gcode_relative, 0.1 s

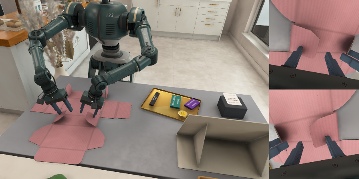R 566 -51 48, -5 35 -93, 14 -92 -36, 60. L 548 73 46, 5 -35 -93, 15 -92 36, 60. Base. Camera 1240 472 720, -81 -18 -56, -23 97 3

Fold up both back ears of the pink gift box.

T1 G91 G1 X-0.3 Y-13.9 Z14.5 A-2.9 B-0.2 C0.0 S60.1
T2 G91 G1 X-4.6 Y12.7 Z15.1 A2.7 B0.5 C0.0 S60.3
